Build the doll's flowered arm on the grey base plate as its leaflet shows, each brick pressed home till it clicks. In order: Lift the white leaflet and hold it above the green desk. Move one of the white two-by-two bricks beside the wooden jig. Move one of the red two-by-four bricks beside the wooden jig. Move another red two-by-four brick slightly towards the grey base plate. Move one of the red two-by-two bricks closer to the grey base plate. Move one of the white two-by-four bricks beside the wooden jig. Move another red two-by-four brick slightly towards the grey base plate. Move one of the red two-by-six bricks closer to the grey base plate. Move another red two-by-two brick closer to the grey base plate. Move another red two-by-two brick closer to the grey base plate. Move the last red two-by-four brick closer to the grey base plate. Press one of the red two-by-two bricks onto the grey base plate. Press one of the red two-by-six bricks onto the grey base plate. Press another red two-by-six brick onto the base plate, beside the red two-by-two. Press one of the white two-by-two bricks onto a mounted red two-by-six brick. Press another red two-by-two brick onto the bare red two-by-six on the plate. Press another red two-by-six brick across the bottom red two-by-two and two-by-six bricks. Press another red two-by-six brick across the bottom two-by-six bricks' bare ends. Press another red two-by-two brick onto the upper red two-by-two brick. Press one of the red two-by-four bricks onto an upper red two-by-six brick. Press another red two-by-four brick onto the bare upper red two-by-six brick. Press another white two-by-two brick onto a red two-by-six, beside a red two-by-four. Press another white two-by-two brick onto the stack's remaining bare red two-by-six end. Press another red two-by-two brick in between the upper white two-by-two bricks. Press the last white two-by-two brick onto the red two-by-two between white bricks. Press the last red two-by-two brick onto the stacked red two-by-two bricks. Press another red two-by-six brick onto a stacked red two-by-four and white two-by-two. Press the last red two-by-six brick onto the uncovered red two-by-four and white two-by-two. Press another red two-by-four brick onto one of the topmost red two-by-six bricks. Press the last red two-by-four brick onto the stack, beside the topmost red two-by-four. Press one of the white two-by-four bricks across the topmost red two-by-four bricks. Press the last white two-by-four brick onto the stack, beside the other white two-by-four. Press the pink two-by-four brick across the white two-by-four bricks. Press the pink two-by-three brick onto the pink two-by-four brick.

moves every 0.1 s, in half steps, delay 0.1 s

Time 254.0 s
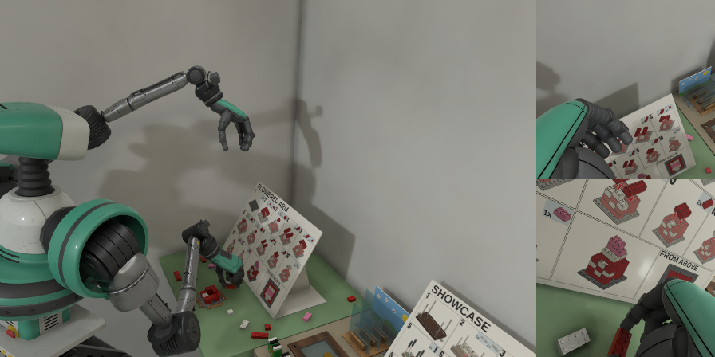C522 R477709532501600500599499513014t515527624i515569625m506544567r490540559l479540554e452685446 L481595538505593465409490460045t515483624i521423625m504423625r487423622l472420609e380584533

R446488454500442500500m500500497l500501498e525498412
R454502460500454500500m500501498r499501499e518494424
R467508473502468501500e512494444
R482508487500482500500e507496469
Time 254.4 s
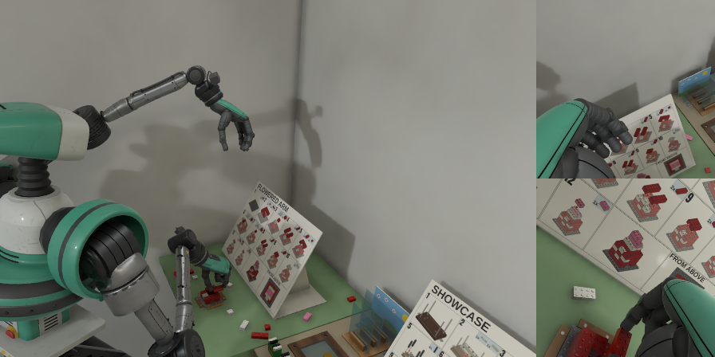C522 R467708524501600501589498546015t515527624i515569625m506545564r490541557l478541552e457684431 L481594537505594465409490460045t515483624i521423625m504423625r487423622l472420609e380584533

Rm500501499r500501499l500501499
R500498500
R501498498501500503500
hold
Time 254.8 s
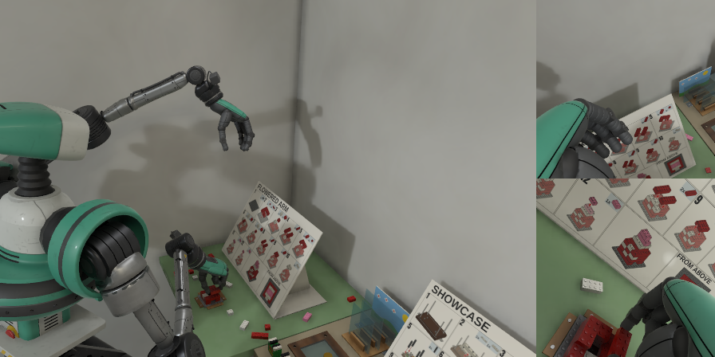C522 R466708523501600501587499549015t515527624i515569625m506546563r490542556l478542551e457684429 L481595537505593465409490460045t515483624i521423625m504423625r487423622l472420609e380584533

R500500500500500500500
hold
hold
R502504501
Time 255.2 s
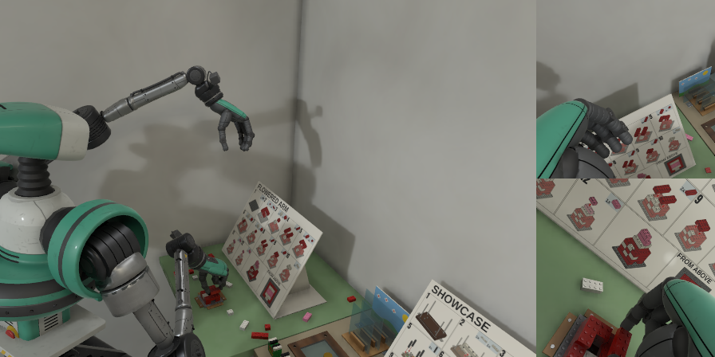C522 R467708523501600501587499549015t515527624i515569625m506546563r490542556l478542551e457684429 L481595537505593465409490460045t515483624i521423625m504423625r487423622l472420609e380584533

R502508504500498500500
R501512503
R498512503
R498510503
